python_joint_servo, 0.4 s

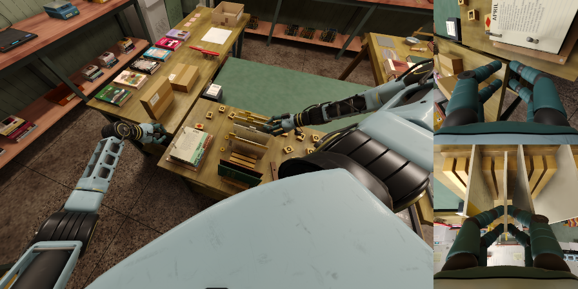R joints -8 101 -54 93 22 34 -47, 359 -476 152, 55 44 -71, -62 78 0, 0, tips 18 -7 130, 19 7 131, -19 7 131, -19 -7 131. L joints 41 10 -43 62 -125 59 160, 596 1 149, 27 -54 -80, -63 53 -57, 11, tips 19 13 131, 19 -14 131, -19 -14 131, -19 14 131. Torso joints 916. Base. Head -30 60. Camera 111 -37 739, 43 -25 -87, -50 -87 0
right.servo_j([-0.133, 1.764, -0.948, 1.618, 0.389, 0.588, -0.817])
right.gripper.move(0.000)
right.move_thumb(0.018, -0.007, 0.130)
right.move_index(0.019, 0.007, 0.131)
right.move_middle(-0.019, 0.007, 0.131)
right.move_ring(-0.019, -0.007, 0.131)
left.servo_j([0.713, 0.174, -0.751, 1.078, -2.178, 1.023, 2.792])
left.gripper.move(0.011)
left.move_thumb(0.019, 0.013, 0.131)
left.move_index(0.019, -0.014, 0.131)
left.move_middle(-0.019, -0.014, 0.131)
left.move_ring(-0.019, 0.014, 0.131)
torso.move(0.916)
base.move(0.000, 0.000, 0.000)
head.move(-0.524, 1.047)

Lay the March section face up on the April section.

right.servo_j([-0.095, 2.123, -0.843, 1.896, 0.483, 0.562, -0.649])
right.move_thumb(0.018, 0.019, 0.112)
right.move_index(0.019, -0.032, 0.097)
right.move_middle(-0.019, -0.033, 0.096)
right.move_ring(-0.019, 0.034, 0.095)
left.servo_j([0.713, 0.175, -0.751, 1.081, -2.178, 1.024, 2.794])
left.move_thumb(0.019, 0.014, 0.131)
